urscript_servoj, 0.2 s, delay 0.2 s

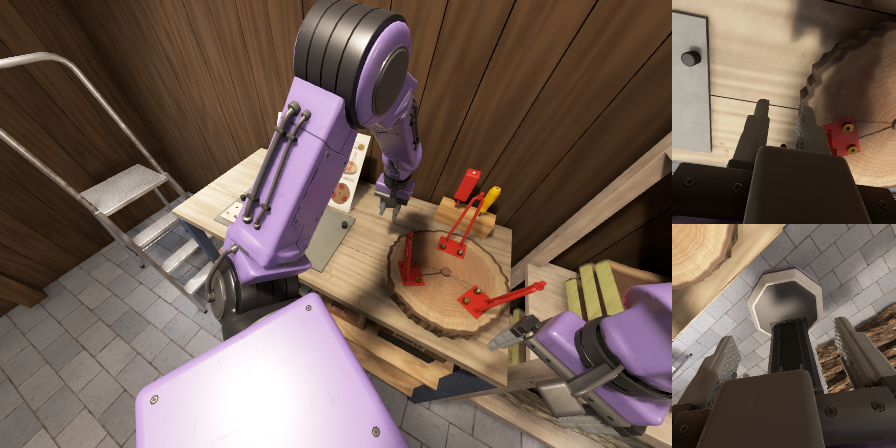R joints 139 27 65 119 104 87 -129, 356 -44 277, 0 0 -100, 0 -100 0, 94. L joints 149 5 -19 106 20 -45 16, 485 389 168, 7 3 -100, 49 -87 0, 29. Torso joints 792. Base. Head 58 49. Camera 91 66 665, 35 56 -75, 85 -53 0
servoj([2.4300, 0.4750, 1.1429, 2.0775, 1.8189, 1.5189, -2.2558]) # right
rq_move(0) # right
servoj([2.5982, 0.0801, -0.3349, 1.8534, 0.3550, -0.7912, 0.2830]) # left
rq_move(175) # left
set_torso([0.792])
set_base([0.000, 0.000, 0.0000])
set_head([1.0132, 0.8541])

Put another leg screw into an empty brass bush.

servoj([2.4313, 0.4752, 1.1433, 2.0784, 1.8187, 1.5194, -2.2554]) # right
servoj([2.6818, 0.2847, -0.5991, 1.9320, 0.2548, -0.7062, 0.0431]) # left
set_base([0.000, 0.000, 0.0001])
